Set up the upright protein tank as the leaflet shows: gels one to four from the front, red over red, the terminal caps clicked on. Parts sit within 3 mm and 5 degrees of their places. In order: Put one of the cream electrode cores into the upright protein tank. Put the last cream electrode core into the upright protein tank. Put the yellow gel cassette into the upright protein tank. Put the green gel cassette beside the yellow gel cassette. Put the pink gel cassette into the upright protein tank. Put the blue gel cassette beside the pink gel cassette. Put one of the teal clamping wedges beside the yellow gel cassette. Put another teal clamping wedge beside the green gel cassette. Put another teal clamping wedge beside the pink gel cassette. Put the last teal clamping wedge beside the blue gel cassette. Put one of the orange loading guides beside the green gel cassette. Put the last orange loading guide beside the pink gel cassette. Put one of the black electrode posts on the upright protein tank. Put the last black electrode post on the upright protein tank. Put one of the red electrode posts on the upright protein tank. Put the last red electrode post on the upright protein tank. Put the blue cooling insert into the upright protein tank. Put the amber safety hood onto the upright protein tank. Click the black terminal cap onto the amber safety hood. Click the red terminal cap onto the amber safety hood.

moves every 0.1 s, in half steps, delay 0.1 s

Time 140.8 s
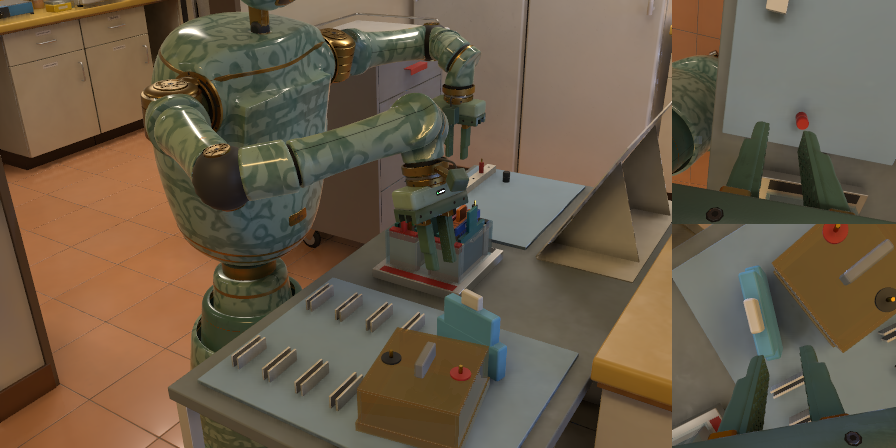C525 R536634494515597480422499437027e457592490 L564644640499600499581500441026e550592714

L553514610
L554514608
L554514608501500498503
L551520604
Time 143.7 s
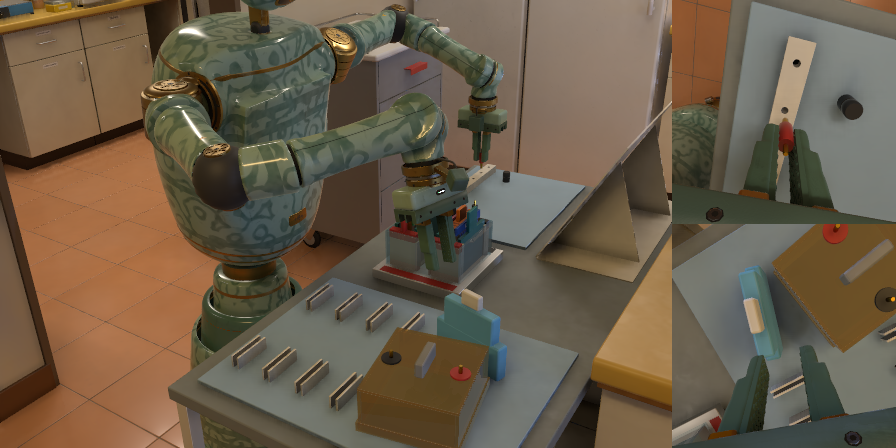C525 R536634494515597480422499437027e457592490 L584661677501600498582499442011e535586727

L469460400
L466472387
L464476387
L464476387
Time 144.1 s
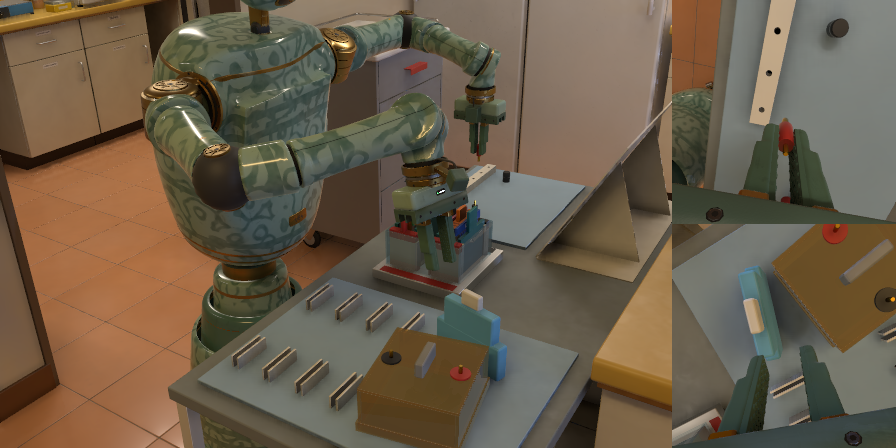C525 R536634494515597480422499437027e457592490 L578651658501600500581499442011e543589721

L466474387e568522427
L466474387
L464474387
L464476387
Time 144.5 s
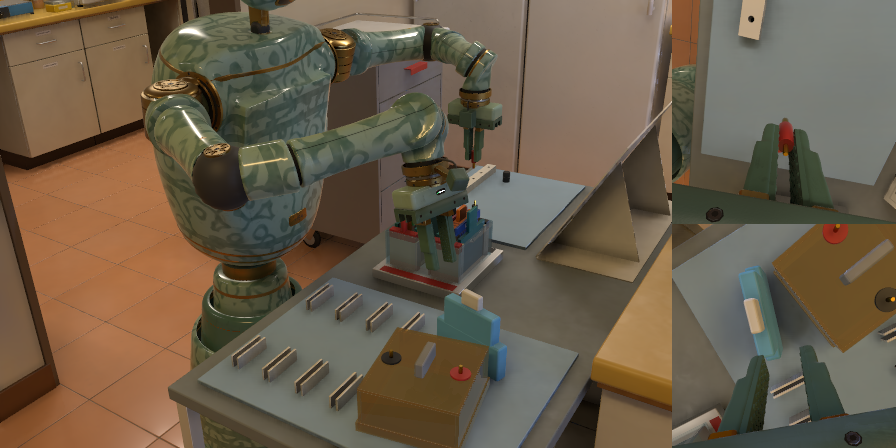C525 R536634494515597480422499437027e457592490 L571645635501600500581499441011e557594706

L464474387
L463474388
L465474389
L465476389
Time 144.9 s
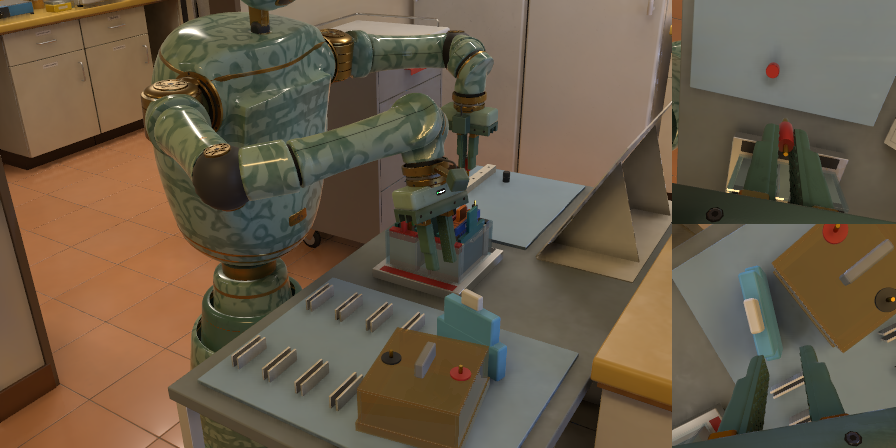C525 R536634494515597480422499437027e457592490 L563640611500600500581500442011e569594682

L463474388
L462474390
L465474389
L465474389
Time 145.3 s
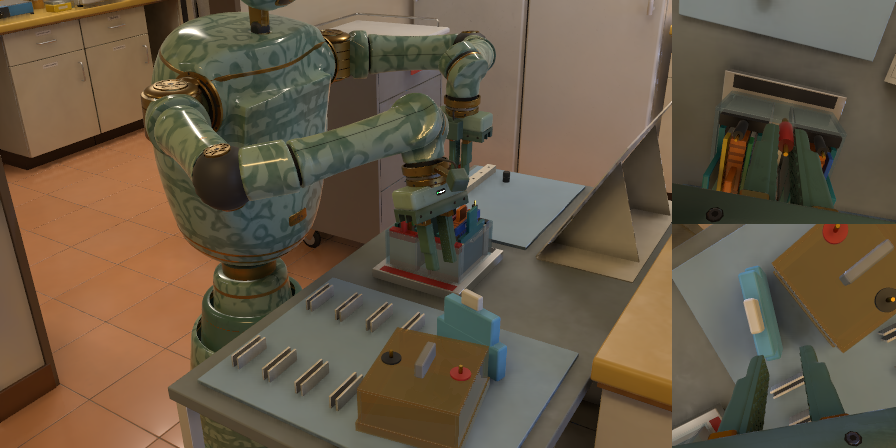C525 R536634494515597480422499437027e457592490 L555635587500600501581500442011e572590656

L465476389
L466490392e468500397
L467506399
L476538424
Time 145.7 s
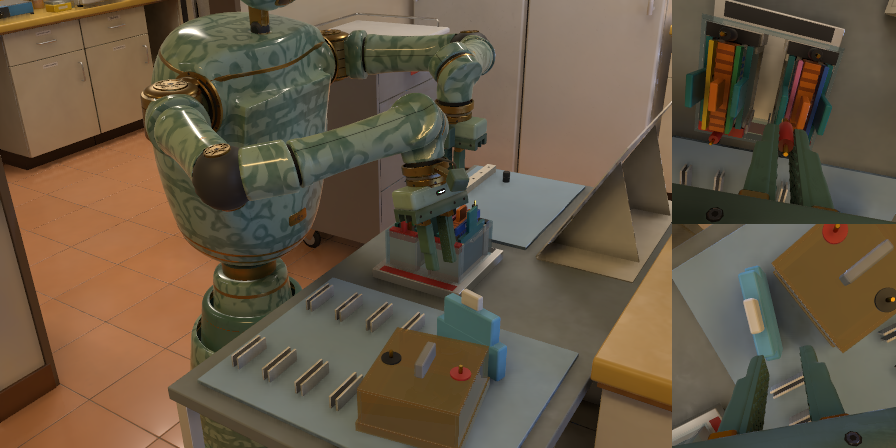C525 R536634494515597480422499437027e457592490 L548631564500600501581500441011e566586632

L486566452
L494570478
L499556493
L500532500
